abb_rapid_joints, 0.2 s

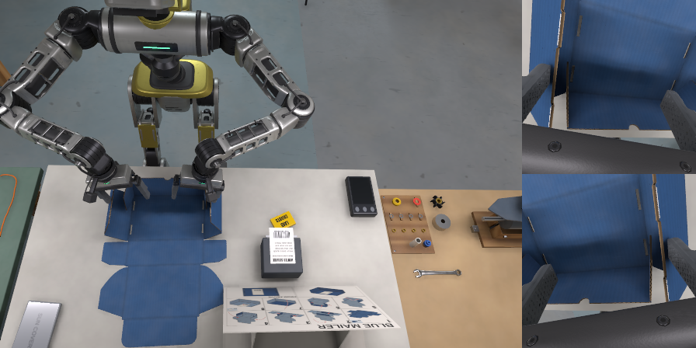R joints 74 36 -74 100 78 -82 62, 474 -87 162, 13 24 -96, 1 -97 -24, 110. L joints 78 40 -80 102 81 -78 62, 472 108 162, 14 -24 -96, 1 -97 24, 110. Torso joints 439. Base. Camera 937 195 1176, -47 10 -88, 4 100 9
T_ROB_R: MoveAbsJ [73.6,35.8,-74.3,100.3,77.8,-82.0,62.1], vmax, fine, tool0;
T_ROB_R: g_MoveTo 110.0;
T_ROB_L: MoveAbsJ [77.5,40.1,-79.5,101.9,81.1,-78.2,62.1], vmax, fine, tool0;
T_ROB_L: g_MoveTo 110.0;
Set_torso [439.2];
Set_base [0.0,0.0,0.0];

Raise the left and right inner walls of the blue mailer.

T_ROB_R: MoveAbsJ [73.2,37.5,-74.6,100.1,77.8,-82.6,60.4], vmax, fine, tool0;
T_ROB_R: g_MoveTo 109.9;
T_ROB_L: MoveAbsJ [77.1,41.3,-79.9,101.1,81.3,-79.1,60.1], vmax, fine, tool0;
Set_base [0.1,0.0,0.0];
